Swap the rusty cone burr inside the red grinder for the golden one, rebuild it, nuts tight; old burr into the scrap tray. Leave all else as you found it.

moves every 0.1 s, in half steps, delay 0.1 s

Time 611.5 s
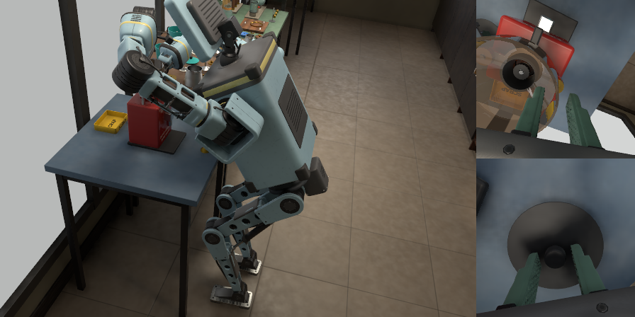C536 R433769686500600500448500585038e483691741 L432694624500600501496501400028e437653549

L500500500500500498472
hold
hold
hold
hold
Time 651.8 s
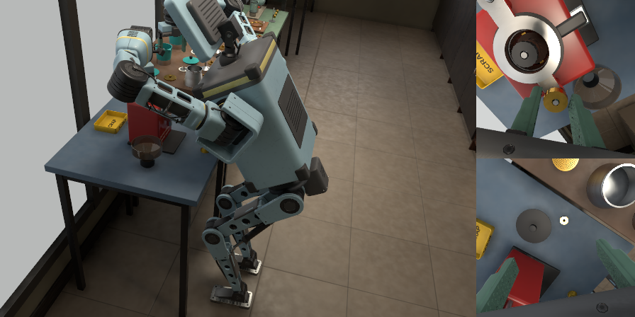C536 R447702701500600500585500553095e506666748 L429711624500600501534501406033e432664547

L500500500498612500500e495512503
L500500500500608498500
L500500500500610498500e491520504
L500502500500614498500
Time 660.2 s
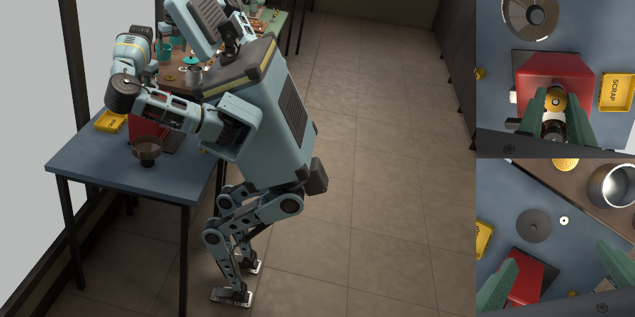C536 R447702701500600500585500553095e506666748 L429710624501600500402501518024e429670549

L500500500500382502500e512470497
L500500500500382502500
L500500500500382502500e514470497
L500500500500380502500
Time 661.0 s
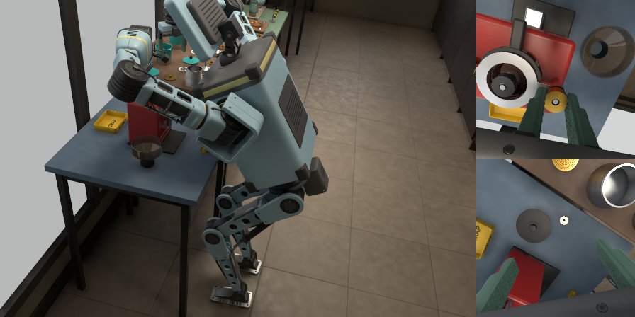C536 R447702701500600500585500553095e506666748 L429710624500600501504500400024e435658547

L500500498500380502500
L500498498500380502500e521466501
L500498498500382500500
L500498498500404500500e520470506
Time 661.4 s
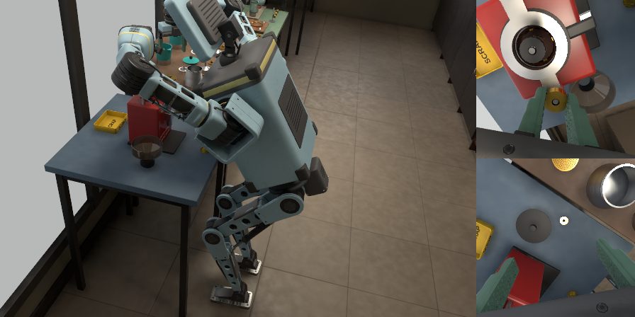C536 R447702701500600500585500553095e506666748 L429710624500600500581500441024e439651547

L498498499499450502500
hold
hold
L500500500500550500510e483526496
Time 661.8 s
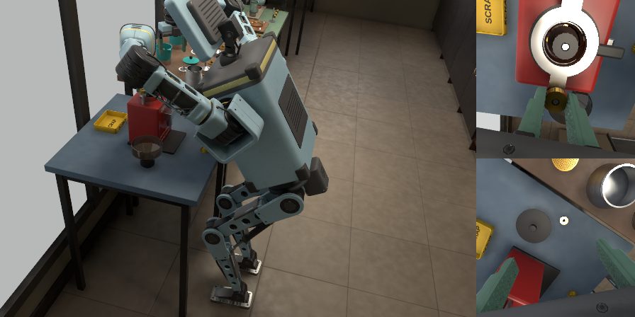C536 R447702701500600500585500553095e506666748 L429710624500600500595500470024e440649548

L500500500500600500509
L500500500500618500500
L500500500500620500500e482530500
L500500500500620498500
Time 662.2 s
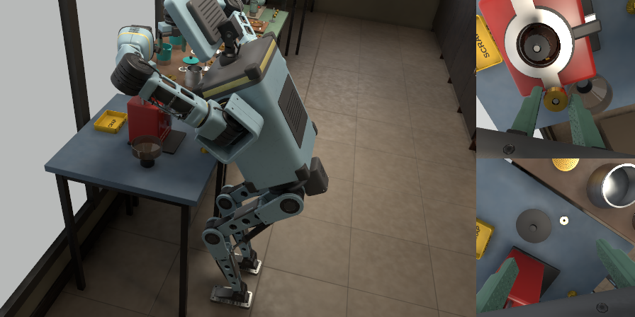C536 R447702701500600500585500553095e506666748 L429710624500600500554500416033e435657547

L500500500500620500500
L500500500500618500500e486528501
L500500500498618500500
L500500502498620500500e489524505
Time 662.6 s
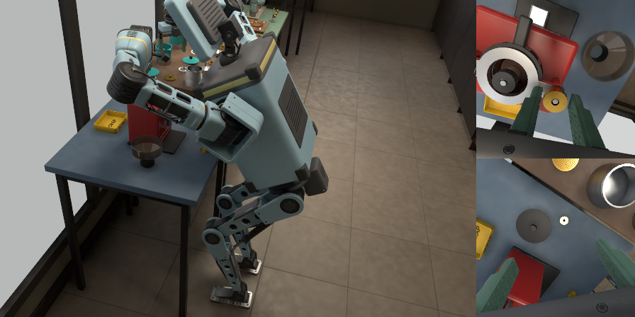C536 R447702701500600500585500553095e506666748 L429710624500600501468501405033e432664547

L500500502500620498500
L500500500500618498500
L500502500500620500500e491522504
L502502500500620500500
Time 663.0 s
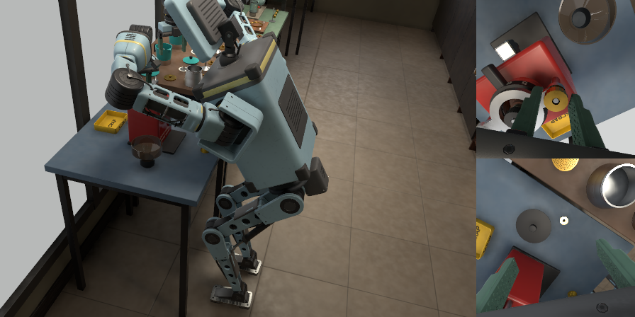C536 R447702701500600500585500553095e506666748 L429710624500600500406500466033e429669548

L502500500498620500500
L500500500498620500500e492524508
L500500500500618498500
L500500500500618498500e494520508
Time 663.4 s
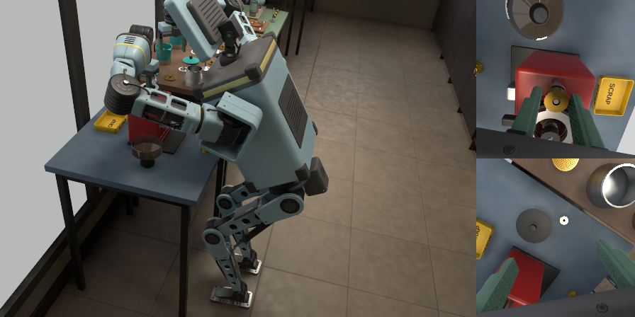C536 R447702701500600500585500553095e506666748 L429710624500600500415500552033e427675550

L500500502500620500500
L500500502500620500500
L500500500500620500500e495518505
L500500500500620500500
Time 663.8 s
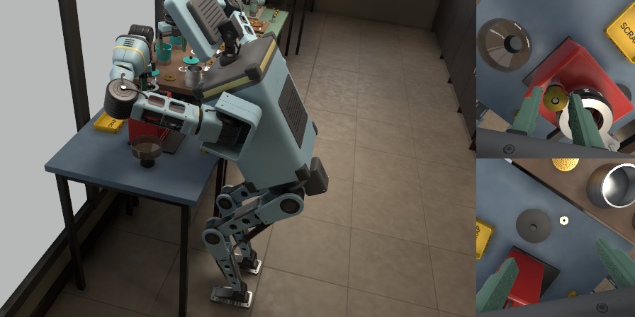C536 R447702701500600500585500553095e506666748 L429710624500600500487500599033e426679551

L500500500500620500500
L500502500500620498500e496518509
L500500500500602500467e499506504
L500500500500520500500e503488495
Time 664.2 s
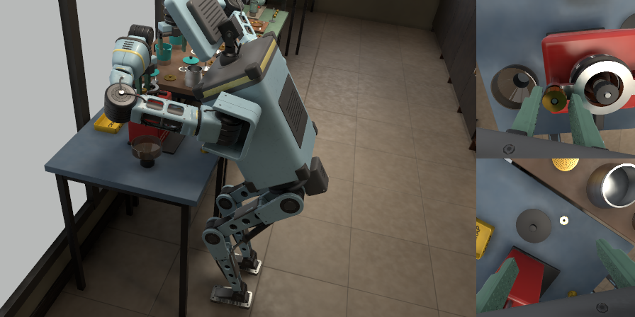C536 R447702701500600500585500553095e506666748 L429710624500600500569500573033e425683552

L500500500500432500500
L502498500500388500500e506474490
L502498500500380500500
L502498500500378502500
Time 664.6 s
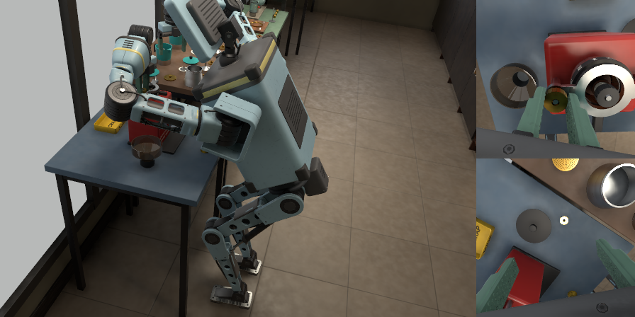C536 R447702701500600500585500553095e506666748 L429710624500600500528500596026e426678551

L500498502500380502500e507476494
L500498502500380500500
L500498502500380500500
L500498500500382502500e509474494
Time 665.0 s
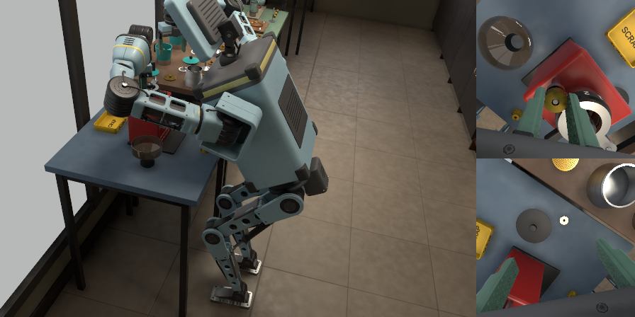C536 R447702701500600500585500553095e506666748 L429710624500600500441500581026e427674550

L500498500500382502500
L500498500500380502500e511470493
L500498500500380502500
L500498500500380502500e511472495
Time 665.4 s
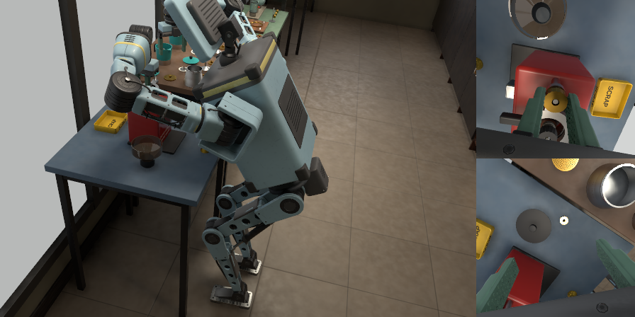C536 R447702701500600500585500553095e506666748 L429710624500600500400500505026e430668548

L500498500500380502500
L500498500500380502500e514470497
L500498500500380502500
L500498500499382502500e516468498
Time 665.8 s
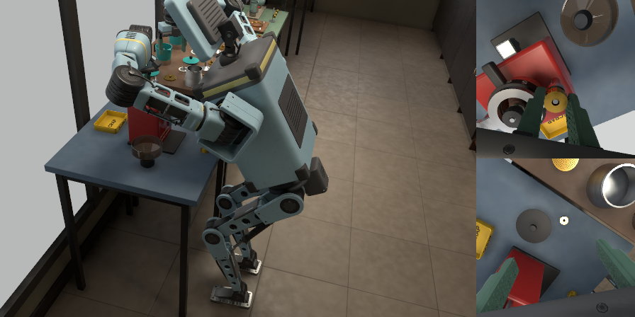C536 R447702701500600500585500553095e506666748 L429710624501600500434501425026e432662547

L500498500499382502500
L500498500499380502500e518466500
L498496500499380502500
L498496500500380500500e523462501
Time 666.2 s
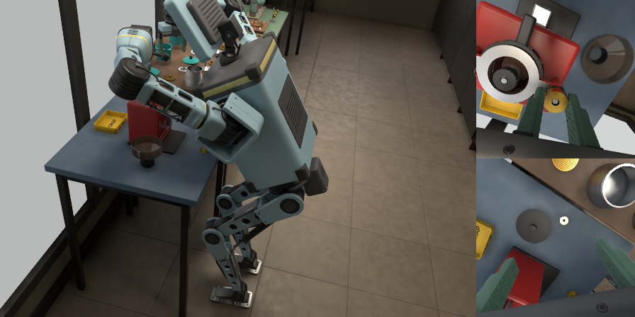C536 R447702701500600500585500553095e506666748 L429710624500600500517500401026e436655548

L500496498502380500500
L500496498500382502500
L500496498500390502500e524466505
L498496499500430502500
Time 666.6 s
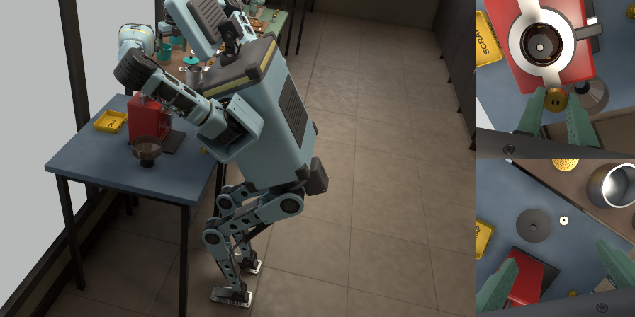C536 R447702701500600500585500553095e506666748 L429709624500600500587500451026e441648548

hold
hold
L498500499498500500500
hold
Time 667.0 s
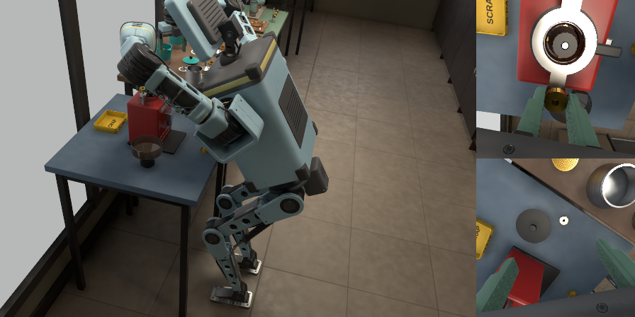C536 R447702701500600500585500553095e506666748 L429709624500600501596500470026e442647548

R499500496 L498496499
R495500479 L500478500e497504497
R489500455 L493460498e492512494
R481502422 L466472479e477534483
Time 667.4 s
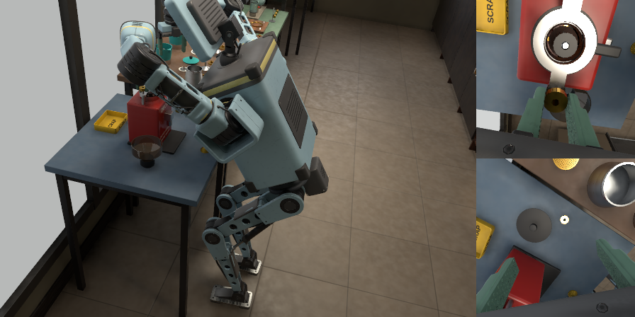C536 R447702698500600500585500553095e503665746 L429705624500600500596500471026e441648548

R475502397 L435498462e474542469
R470502384 L409528448500498500500
R471502379 L400550442500496500500
R472504377 L404566443
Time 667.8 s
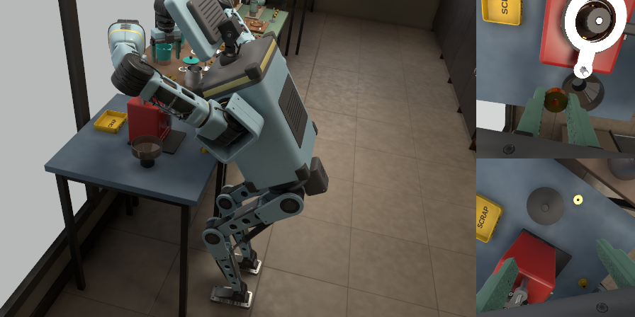C536 R441703676500600500585500553095e488659732 L414707615500600500596500472026e436657541

R473502379e435476409 L412578449500498500500
R472502383e445478406 L433598463500498502500e482550484
R474502391 L455616474500496502500e481550490
R482500416 L478626487e480554494
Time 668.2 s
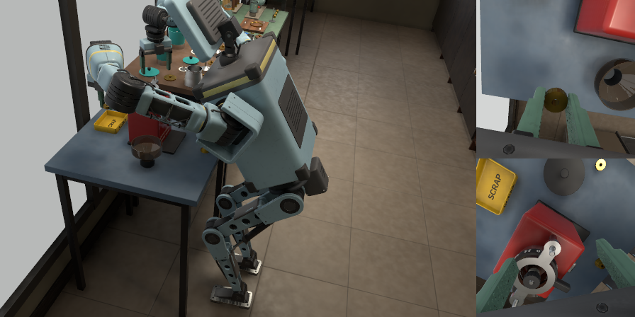C536 R435703650500600501585500552095e475654712 L397726605500600500597500474026e431669537

R489500445 L493628496500498500500e482554500
R493502473498500499500 L500630502500498500500
L502626501
L502606501500498502500
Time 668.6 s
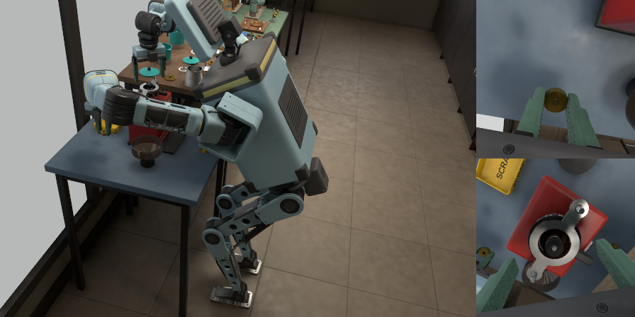C536 R432704639500600500585500552095e472654705 L395755604500600500597500476026e427682538

L500580500e490536511
L500556500e496524507
L500538500e497518505
L502520501e499510502
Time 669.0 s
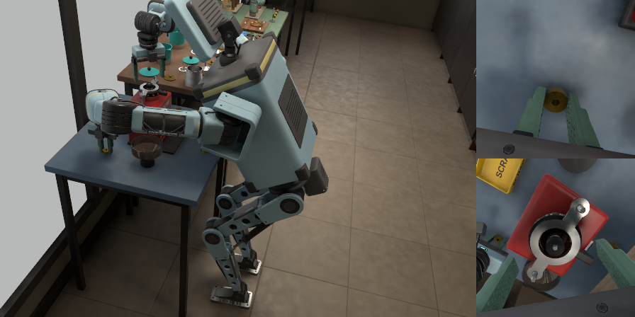C536 R432703639500600500585500552095e472654705 L395771604500600500597500477026e426689540

R500500500 Le500502500
hold
hold
R500524500 L500502500500500498513
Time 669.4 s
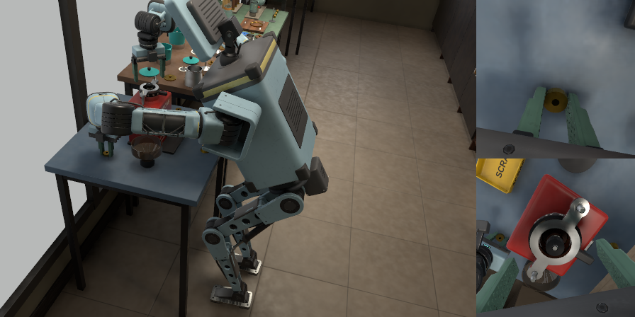C536 R432703639500600500585500552095e472654706 L395772604499600500597501477026e426689540

R500548500
R500554500
R500544500
R500532500
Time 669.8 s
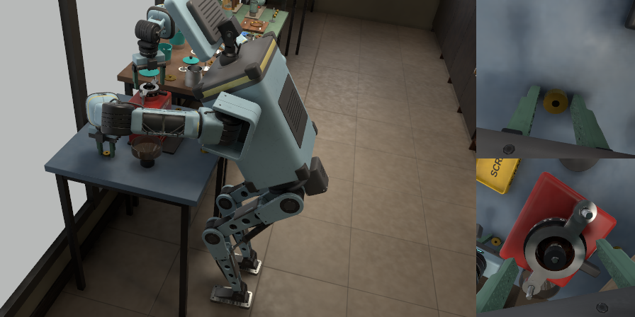C536 R432714639500600500585500552095e470658707 L395773604500600500597500477039e426689540

R500518500
R500510500
R500504500
hold
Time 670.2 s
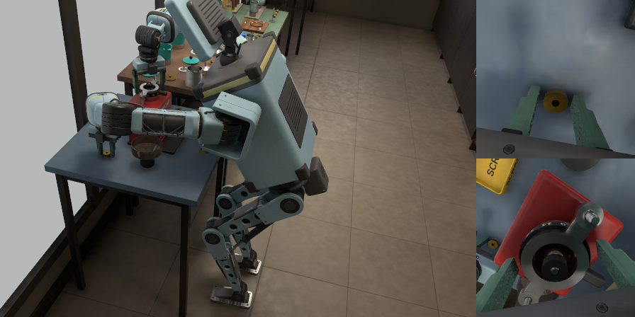C536 R432716639500600500585500552095e469659707 L395773604500600500597500477039e426689540

R500498500500500500460
R500500500500500500460
R500500500500500500460
R500500500500500500490
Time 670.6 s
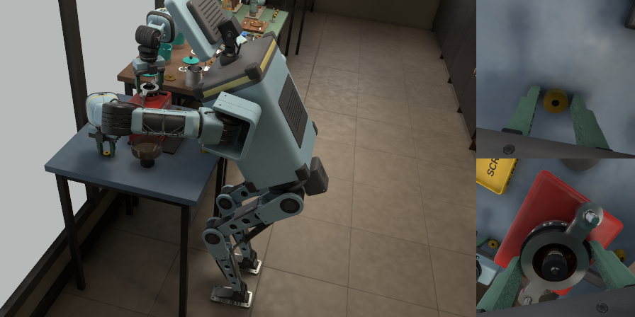C536 R432716639500600500585500552079e469659707 L395773604500600500597500477039e426689540

R500500500500500500490
R500500500500500500490
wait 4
R500478500 L500476500
R500452500 L500448500500500500533
R500432500 L500422500
R503428503 L500404500e512450489
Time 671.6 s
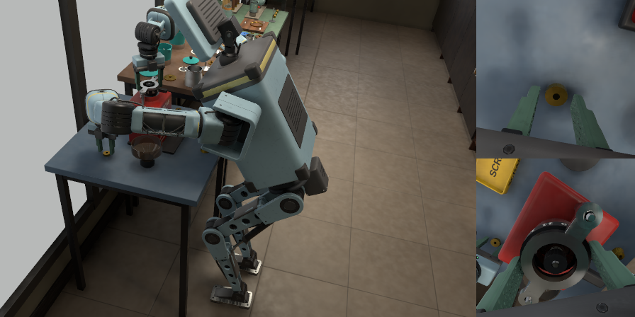C536 R432710639500600500585500552079e471656706 L395765604500600500597500477047e427685538

R523440527e522486522 L500384500e514438488
R546458555e528500557 L500370500500500500500e520440491
R562478571500502502500e539506577 L500362502e521440495
R568496578e551508582 L500364502e521440503
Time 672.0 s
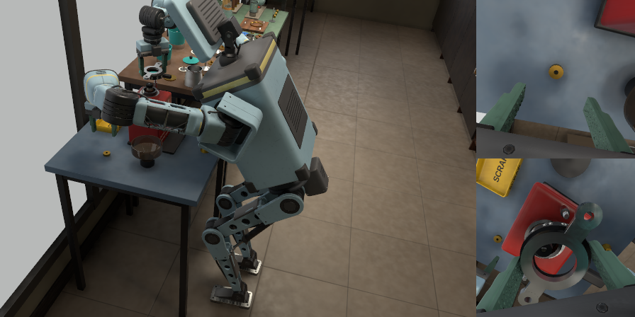C536 R439698647500600500585500552079e477654717 L395739604500600500597500477072e430671536

R571508580e557512583 L506366507e521442511
R570516578e560518580 L516370517e521444520
R566530577e559526576 L545396543
R562546571e559536572 L574428567
